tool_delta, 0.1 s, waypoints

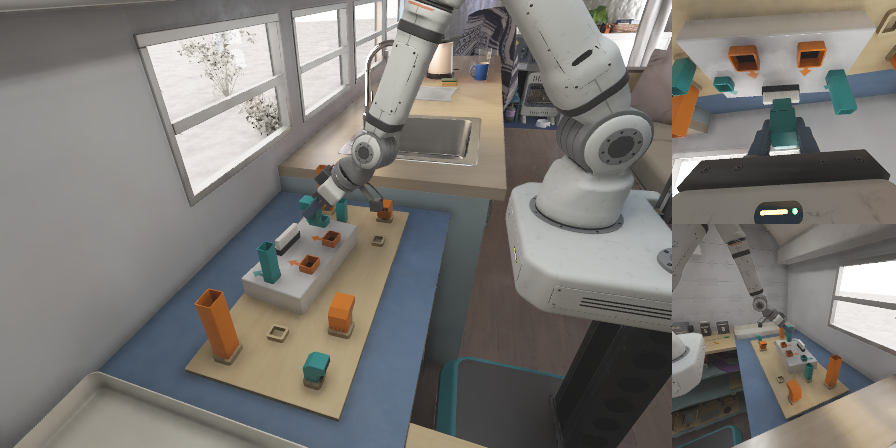R -82 421 714, -63 72 29, -42 0 -91, 32. Camera 628, -3 55 84, 100 6 0

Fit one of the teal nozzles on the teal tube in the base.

R450580512500500500494
